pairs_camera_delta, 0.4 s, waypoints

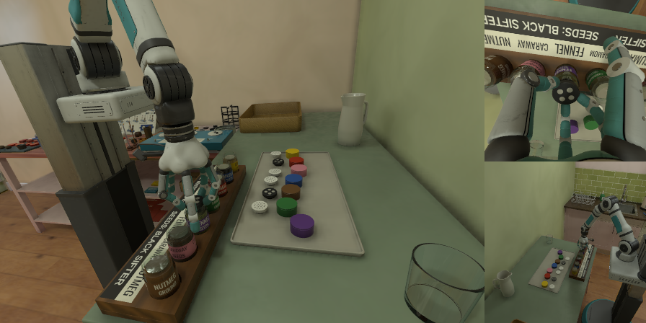R -111 88 505, 10 91 40, 85 -28 44, 40, tips 0 -28 145, 90 -29 145, 17 23 146, -16 23 145, -90 -29 145. Base. Camera 390, -9 -91 -40

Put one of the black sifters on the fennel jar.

position x=+0 y=-3 z=-1 rotation rx=+0.3 ry=-0.3 rz=+0.4 grip=+5 thumb thumb_x=+0 thumb_y=-2 thumb_z=-1 index index_x=+0 index_y=+0 index_z=+0 middle middle_x=+2 middle_y=+2 middle_z=+0 ring ring_x=-2 ring_y=+2 ring_z=+0 little little_x=+0 little_y=+0 little_z=+0 | base forward=+0 left=+0 turn_left=+0.0
